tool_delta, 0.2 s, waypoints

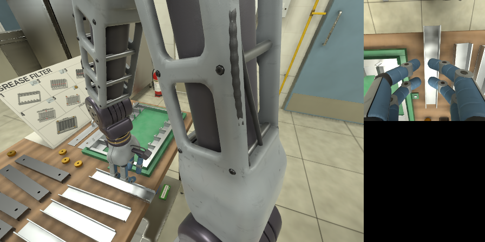R -165 458 314, 0 100 0, -36 0 -93, 12, tips 18 -14 147, 18 14 147, -18 14 147, -18 -14 146. Base. Camera 535, 0 62 79, 100 0 0

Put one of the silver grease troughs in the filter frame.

R504501514500500500501t500500500i500500500m500500500r500500500 B500500500
